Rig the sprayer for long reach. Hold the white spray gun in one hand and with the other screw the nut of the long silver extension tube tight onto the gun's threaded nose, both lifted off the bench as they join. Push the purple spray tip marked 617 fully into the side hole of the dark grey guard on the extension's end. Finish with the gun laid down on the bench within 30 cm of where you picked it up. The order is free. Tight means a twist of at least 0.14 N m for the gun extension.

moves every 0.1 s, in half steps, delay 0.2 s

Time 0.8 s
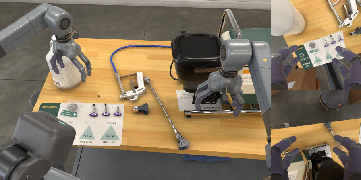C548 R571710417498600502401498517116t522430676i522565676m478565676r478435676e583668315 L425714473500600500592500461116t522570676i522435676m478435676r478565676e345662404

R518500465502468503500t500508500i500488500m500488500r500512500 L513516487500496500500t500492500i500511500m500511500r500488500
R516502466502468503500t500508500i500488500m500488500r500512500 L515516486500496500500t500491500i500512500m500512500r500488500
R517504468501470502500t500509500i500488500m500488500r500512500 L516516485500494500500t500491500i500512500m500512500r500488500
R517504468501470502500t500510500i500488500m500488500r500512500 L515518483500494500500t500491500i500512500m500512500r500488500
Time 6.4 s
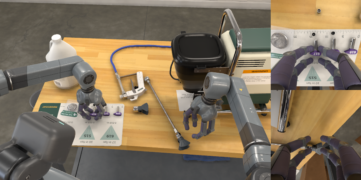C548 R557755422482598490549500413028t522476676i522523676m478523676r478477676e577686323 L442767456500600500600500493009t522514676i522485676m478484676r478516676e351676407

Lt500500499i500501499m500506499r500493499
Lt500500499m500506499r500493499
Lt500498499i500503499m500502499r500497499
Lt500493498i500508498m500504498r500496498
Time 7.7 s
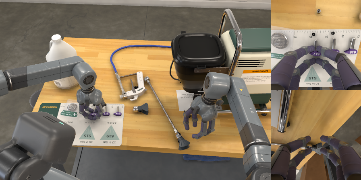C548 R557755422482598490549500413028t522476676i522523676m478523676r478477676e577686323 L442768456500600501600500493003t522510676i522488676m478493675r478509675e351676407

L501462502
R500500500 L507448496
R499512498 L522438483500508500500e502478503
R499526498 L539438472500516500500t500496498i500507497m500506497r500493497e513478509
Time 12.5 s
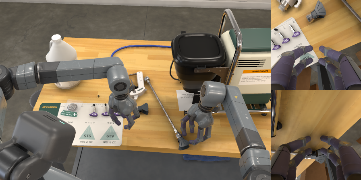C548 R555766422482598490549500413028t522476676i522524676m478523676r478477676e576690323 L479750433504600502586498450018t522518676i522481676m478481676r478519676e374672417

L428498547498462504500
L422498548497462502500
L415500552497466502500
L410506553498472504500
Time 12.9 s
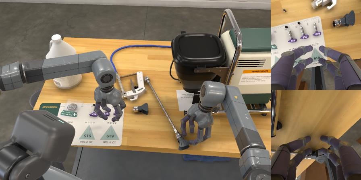C548 R555767421482598490549500413028t522476676i522523676m478523676r478477676e576689323 L463750443501600501597499476018t522518676i522481676m478481676r478519676e363672413

L419524548499484503500
L433540541
L460546523
L487542509500500500500
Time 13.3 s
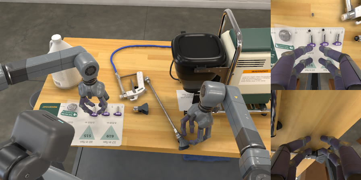C548 R555767421482598490549500413028t522476676i522524676m478523676r478477676e576689323 L445754454500600500600500493018t522518676i522481676m478481676r478519676e352672408

L500526500
hold
hold
hold
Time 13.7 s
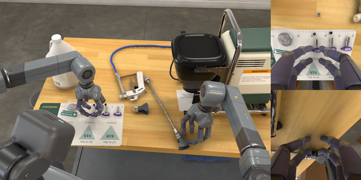C548 R555767422482598490549500413028t522476676i522524676m478523676r478477676e576689323 L442761456500600499600500493018t522518676i522481676m478481676r478519676e350675407

L500512500
L500526500
L502530499
L502526499
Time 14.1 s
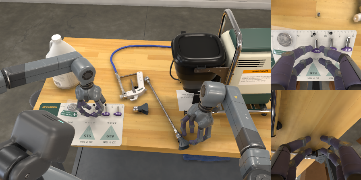C548 R555767421482598490549500413028t522476676i522524676m478523676r478477676e576689323 L442763456500600500600500493018t522518676i522481676m478481676r478519676e350675407

L500518500
L500512500500498500500
L500508500
Lm500501500
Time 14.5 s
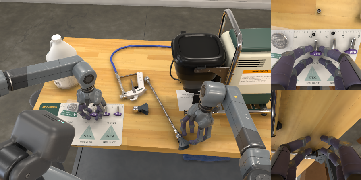C548 R555767421482598490549500413028t522476676i522524676m478523676r478477676e576689323 L442767456500600500600500493018t522518676i522481676m478481676r478518676e351677407

Li500501500
L500508500500500500500
Lt500496500i500504500m500504500r500496500
Lt500495500i500505500m500505500r500495500
hold
Lt500495500i500505500m500506500r500495500
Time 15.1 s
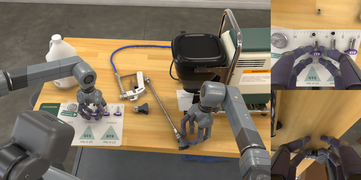C548 R555767421482598490549500413028t522476676i522524676m478523676r478477676e576689323 L442767456500600500600500494017t522518676i522481676m478481676r478518676e351677407

L500508500t500495500i500505500r500495500
Lt500495500i500505500m500506500r500495500
Lt500499500i500501500m500507499r500495500
Lt500500499i500500499m500507499r500495500
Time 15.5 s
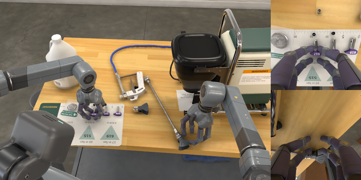C548 R555767421482598490549500413028t522476676i522524676m478523676r478477676e576689323 L442767456500600500600500494007t522513676i522487676m478482677r478512676e351677407

Lm500506499
Lm500505500
Lm500505500
Lt500498499i500503499m500503499r500496499
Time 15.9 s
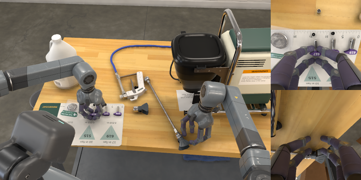C548 R555767421482598490549500413028t522476676i522524676m478523676r478477676e576689323 L442767456500600500600500494007t522512676i522486676m478489676r478507676e351677407

Lt500494498i500508497m500507497r500491496
Lm500507496
hold
Lm500507497
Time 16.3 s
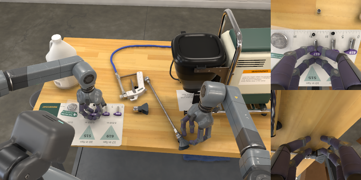C548 R555767421482598490549500413028t522476676i522524676m478523676r478477676e576689323 L442767456500600500600500494005t522512676i522487676m478491676r478507676e351677407

hold
hold
L497502499
L497500499
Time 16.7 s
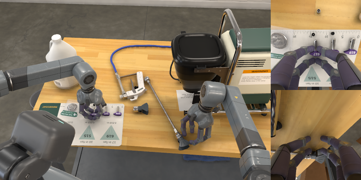C548 R555767421482598490549500413028t522476676i522524676m478523676r478477676e576689323 L442768456500600500600500494004t522511675i522487675m478491675r478506675e351677407

L497494499
L498488501
L500484500
L502484499
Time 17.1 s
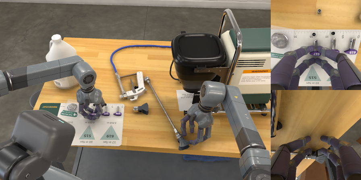C548 R555767422482598490549500413028t522476676i522524676m478523676r478477676e576689323 L442767456500600500600500494004t522511676i522487675m478491675r478506675e351677407

L502482499
L500484500
L500490500
hold
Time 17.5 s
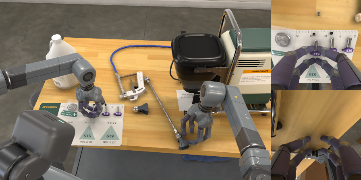C548 R555767421482598490549500413028t522476676i522524676m478523676r478477676e576689323 L442763456500600500600500494004t522511676i522487675m478491675r478506675e350676407

hold
hold
L510486494
L525474487
L545466474500506500500
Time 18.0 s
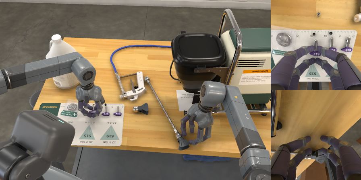C548 R555767421482598490549500413028t522476676i522524676m478523676r478477676e576689323 L442762456500600500600500494004t522511676i522487675m478491675r478506675e350675407

L563466462500512500500
L574474457502522499500
L576488456503532498500e545494521
L569498456503536498500
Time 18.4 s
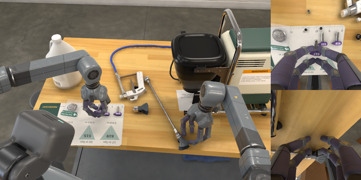C548 R555767421482598490549500413028t522476676i522524676m478523676r478477676e576689323 L451756450500600500599500490004t522511676i522487675m478491675r478506675e354674409

L562500460503536498500
L559500462501536497500
L558500465501536497500
L557500466502536496500
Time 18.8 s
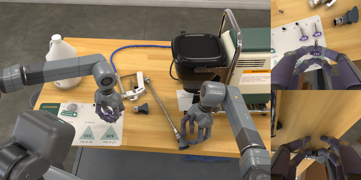C548 R555767421482598490549500413028t522476676i522524676m478523676r478477676e576689323 L467754441502600502593499464004t522511676i522487675m478491675r478506675e364674413

L554500465502536496500
L554500465503534498500
L554502465503534498500
L555502464502536496500
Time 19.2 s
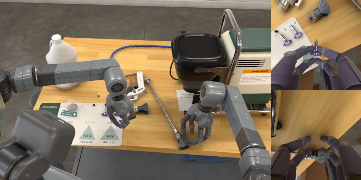C548 R555767421482598490549500413028t522476676i522524676m478523676r478477676e576689323 L479754433504600503580498440004t522511676i522487675m478491675r478506675e372675416

L557500463502536496500
L560500464502536496500
L563502462503534498500e554498506
L570504457503534498500e564500504
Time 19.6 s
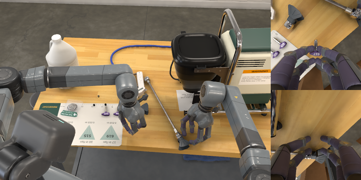C548 R555767421482598490549500413028t522476676i522524676m478523676r478477676e576689323 L492755425507600503561499420004t522511676i522487675m478491675r478506675e382676418

L577508453503534498500e569506501
L578520452501522497500e574508497
L574532457501510497500e578516492
L561542473
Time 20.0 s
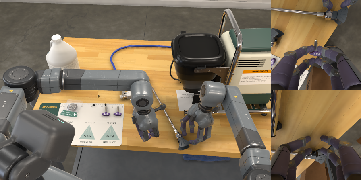C548 R555767421482598490549500413028t522476676i522524676m478523676r478477676e576689323 L507756416509600503537500407004t522511676i522487675m478491675r478506675e396677419

L546546487
L535532499
L529514505
L518504505
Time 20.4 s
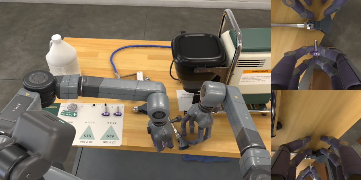C548 R555767421482598490549500413028t522476676i522523676m478523676r478477676e576689323 L522764409510599503533500406004t522511676i522487675m478491675r478506675e411681416

hold
hold
L498498501
hold
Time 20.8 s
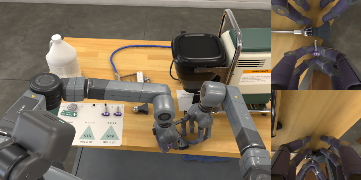C548 R555767421482598490549500413028t522476676i522523676m478523676r478477676e576689323 L526767410510599503533500406004t522511676i522487675m478491675r478506675e415682415

hold
L503500505501504502500
L505498508501508502500
L506498506
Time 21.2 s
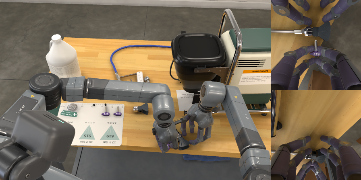C548 R555767421482598490549500413028t522476676i522523676m478523676r478477676e576689323 L526766410510599503533500406004t522511676i522487675m478491675r478506675e415682415

L505500504
L504500502
L506500501
hold
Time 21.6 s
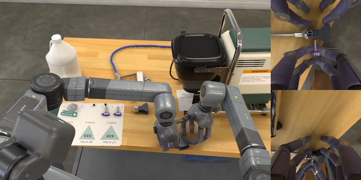C548 R555767421482598490549500413028t522476676i522524676m478523676r478477676e576689323 L527766412510599503530500405004t522511676i522487675m478491675r478506675e416682415

L503500501
L503500501
L503500501
L503502501
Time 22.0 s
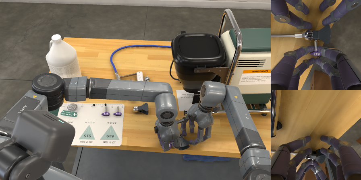C548 R555767421482598490549500413028t522476676i522524676m478523676r478477676e576689323 L528766412510599503530500405004t522511676i522487675m478491675r478506675e417682415

hold
L503502501
L504500502
L504500502
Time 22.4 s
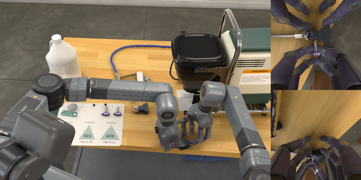C548 R555767421482598490549500413028t522476676i522524676m478524676r478477676e576689323 L528767412510599503530500405004t522511676i522487675m478491675r478506675e418682415

L507498503
L509498503
L509498503
L509498503
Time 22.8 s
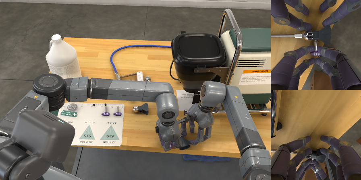C548 R555767422482598490549500413028t522476676i522524676m478524676r478477676e576689323 L529767412509600503530500405004t521511676i522488675m478491675r478506675e418682414

L510498505
Rm500499500 L509498503
Lt501494497i500505499
hold
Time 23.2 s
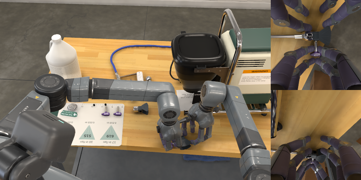C548 R556767422482598490549500413028t522476676i522524676m478524676r478477676e576689323 L530767412509600503530500405004t521512676i522488675m478491675r478506675e420682414

hold
L498498501
L494498499
L492498498
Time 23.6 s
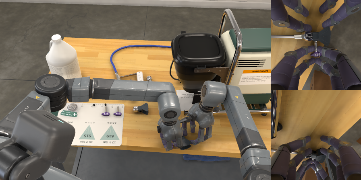C548 R556766422482598490549500413028t522476676i522524676m478524676r478477676e576689323 L530767412509600503530500405004t521512676i522489675m478491675r478506675e420682414

Rr500499500 L489498498
L486498497
L487498494
hold
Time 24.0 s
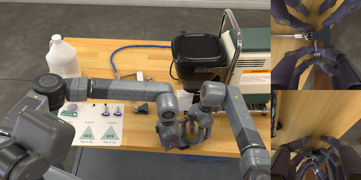C548 R555767421482598490549500413028t522476676i522524676m478524676r478477676e576689323 L529767412510599503530500405004t522511675i522488676m478491675r478506675e418682415

L497500499500502500500
Li499506497
hold
hold
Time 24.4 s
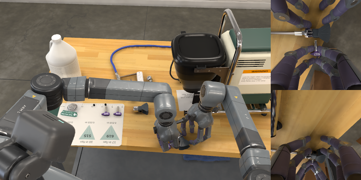C548 R555767421482598490549500413028t522476676i522524676m478524676r478476676e576689323 L527766411510599503530500404004t522511675i522488676m478491675r478506675e416682415

L500498500499502503500
L501498502499506506500
L504498502497506507500
L504498502497506507500
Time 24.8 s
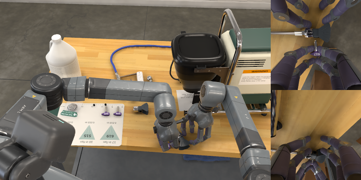C548 R555767421482598490549500413028t522476676i522524676m478524676r478476676e576689323 L527766411509600503529500404004t522510675i522487676m478491675r478506675e416682415

L502496503498506508500
L502496503498506508500
hold
L500500500500502500500
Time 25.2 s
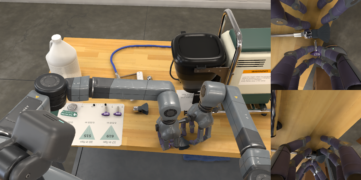C548 R555767421482598490549500413028t522476676i522524676m478524676r478476676e576689323 L527766412504600501524500403004t522510675i522487676m478491675r478506675e420682414

hold
hold
L503500501
L504500500
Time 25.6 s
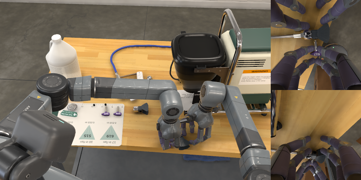C548 R555767421482598490549500413028t522476676i522523676m478523676r478476676e576689323 L527766412502600500522500402004t522510675i522487676m478491675r478506675e422681414

L504500500t500496499i499507497
L506500501
hold
L503500501
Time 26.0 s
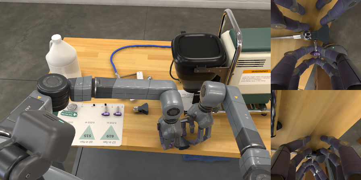C548 R555767421482598490549500413028t522476676i522523676m478523676r478476676e576689323 L528766412502600500522500402004t522510675i522487676m478491675r478506675e422682413

hold
hold
L500500500
L501502502
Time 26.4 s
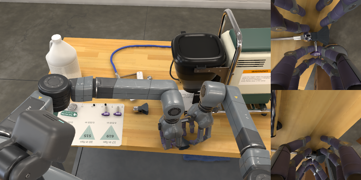C548 R555767421482598490549500413028t522476676i522523676m478523676r478476676e576689323 L529766412502600500522500402004t522511676i522488675m478491675r478506675e423682413

hold
L502502499
L502500499
hold
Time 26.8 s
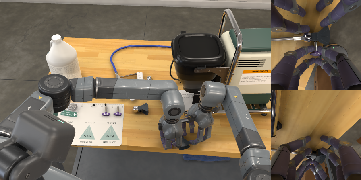C548 R555767421482598490549500413028t522476676i522523676m478523676r478476676e576689323 L529766413502600500522500402004t522511676i522488675m478491675r478506675e423682413

L503498501
L504498502
hold
hold
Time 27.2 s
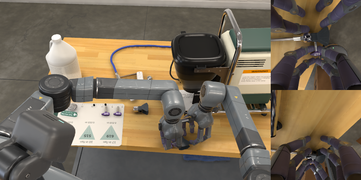C548 R555767421482598490549500413028t522476676i522523676m478523676r478476676e576689323 L530766413502600500522500402004t522511676i522488675m478491675r478506675e424682413

Ri500501501
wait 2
L503500501
L506500501
Ri500501500 L506500501
L506498501t501494497i499506498
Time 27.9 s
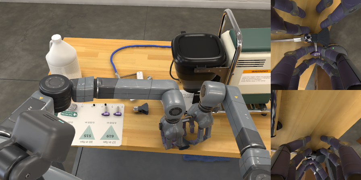C548 R555767421482598490549500413028t522476676i522523676m478523676r478476676e576689323 L530766413502600500522500402004t522511676i522488675m478491675r478506675e424682413

L506498501
L506498501
Rm500501500
Rr500501500
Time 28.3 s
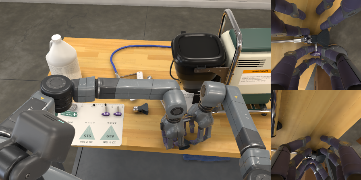C548 R555767421482598490549500413028t522476676i522524676m478523676r478476676e576689323 L531766413502600500522500402004t522511675i522488675m478491675r478506675e426682412

hold
Rm500499500
Lt500497499i499505498m500505498r500494498
Rr500500501 Lt500499499i500502499m500502499r500498499
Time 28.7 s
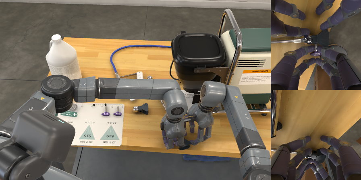C548 R555767422482598490549500413028t522476676i522524676m478524676r478477676e576689323 L532766413502600500522500402003t522510675i522488676m478491675r478506675e426682412

L500500500t500501500i500499500m500499500r500501500
L498500501t500502500i500498500m500498500r500502500
Rm500499499 L496500500t500503500i500496500m500497500r500503500
Lt500504500i500495500m500496500r500504500
L497496499t500507500m500494500r500510500
